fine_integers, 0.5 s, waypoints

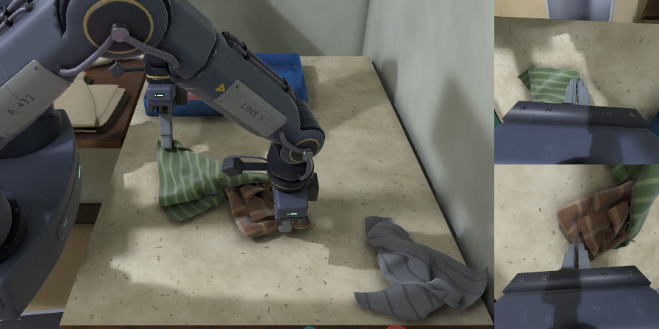R 535 -83 24, 3 24 -97, 6 97 24, 6. L 336 147 52, -3 -26 -97, 11 96 -26, 2. Base. Camera 398 -712 611, 9 80 -59, 99 -11 0
53481,-8294,2435,1060,30938,3802,626,33604,14694,5194,-1800,-30947,4098,249,0,0,0

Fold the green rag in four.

53475,-8275,2435,1081,30939,3817,574,33454,17206,2208,-1802,-30854,4609,324,0,1,0
